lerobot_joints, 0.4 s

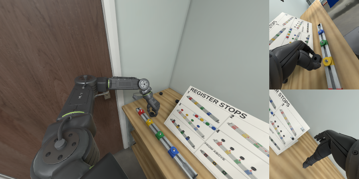R joints 155 74 -126 124 -89 78 -132, 436 -295 312, 0 0 -100, 100 0 0, 81, tips 13 -10 103, 18 89 104, 3 90 105, -11 90 102, -24 88 86. L joints 89 69 -97 102 121 -61 -63, 460 255 95, 0 0 -100, -9 100 0, 16, tips 13 -18 105, 12 -57 106, 5 -37 53, -8 -35 47, -18 -35 43. Torso joints 681. Base. Camera 115 63 548, 58 59 -57, 71 -70 0
{"right_j1.pos": 154.9, "right_j2.pos": 74.4, "right_j3.pos": -126.4, "right_j4.pos": 124.5, "right_j5.pos": -89.3, "right_j6.pos": 78.1, "right_j7.pos": -132.3, "right_grip.pos": 100, "right_thumb_x.pos": 12.6, "right_thumb_y.pos": -10.4, "right_thumb_z.pos": 103.3, "right_index_x.pos": 17.7, "right_index_y.pos": 89.0, "right_index_z.pos": 104.3, "right_middle_x.pos": 3.3, "right_middle_y.pos": 89.6, "right_middle_z.pos": 105.3, "right_ring_x.pos": -10.5, "right_ring_y.pos": 89.9, "right_ring_z.pos": 102.2, "right_little_x.pos": -23.7, "right_little_y.pos": 87.8, "right_little_z.pos": 85.8, "left_j1.pos": 88.7, "left_j2.pos": 69.4, "left_j3.pos": -97.1, "left_j4.pos": 102.4, "left_j5.pos": 120.7, "left_j6.pos": -61.3, "left_j7.pos": -62.6, "left_grip.pos": 20, "left_thumb_x.pos": 12.6, "left_thumb_y.pos": -18.2, "left_thumb_z.pos": 104.5, "left_index_x.pos": 12.2, "left_index_y.pos": -57.2, "left_index_z.pos": 105.6, "left_middle_x.pos": 5.2, "left_middle_y.pos": -37.4, "left_middle_z.pos": 53.2, "left_ring_x.pos": -8.0, "left_ring_y.pos": -35.2, "left_ring_z.pos": 47.2, "left_little_x.pos": -18.2, "left_little_y.pos": -34.9, "left_little_z.pos": 42.9, "t1.pos": 680.5, "forward.pos": 0.0, "left.pos": 0.0, "turn_left.pos": 0.0}

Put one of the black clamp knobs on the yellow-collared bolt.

{"right_j1.pos": 154.9, "right_j2.pos": 74.4, "right_j3.pos": -126.4, "right_j4.pos": 124.5, "right_j5.pos": -89.3, "right_j6.pos": 78.1, "right_j7.pos": -132.3, "right_grip.pos": 100, "right_thumb_x.pos": 12.5, "right_thumb_y.pos": -10.3, "right_thumb_z.pos": 103.3, "right_index_x.pos": 17.8, "right_index_y.pos": 89.0, "right_index_z.pos": 104.3, "right_middle_x.pos": 3.3, "right_middle_y.pos": 89.6, "right_middle_z.pos": 105.3, "right_ring_x.pos": -10.6, "right_ring_y.pos": 89.9, "right_ring_z.pos": 102.2, "right_little_x.pos": -23.7, "right_little_y.pos": 87.8, "right_little_z.pos": 85.8, "left_j1.pos": 87.5, "left_j2.pos": 70.0, "left_j3.pos": -97.5, "left_j4.pos": 103.3, "left_j5.pos": 120.1, "left_j6.pos": -59.9, "left_j7.pos": -63.0, "left_grip.pos": 2, "left_thumb_x.pos": 13.5, "left_thumb_y.pos": -30.7, "left_thumb_z.pos": 101.7, "left_index_x.pos": 14.3, "left_index_y.pos": -45.0, "left_index_z.pos": 102.4, "left_middle_x.pos": 5.2, "left_middle_y.pos": -37.0, "left_middle_z.pos": 53.5, "left_ring_x.pos": -8.1, "left_ring_y.pos": -34.9, "left_ring_z.pos": 47.4, "left_little_x.pos": -18.0, "left_little_y.pos": -34.9, "left_little_z.pos": 42.9, "t1.pos": 680.5, "forward.pos": 0.0, "left.pos": 0.0, "turn_left.pos": 0.0}
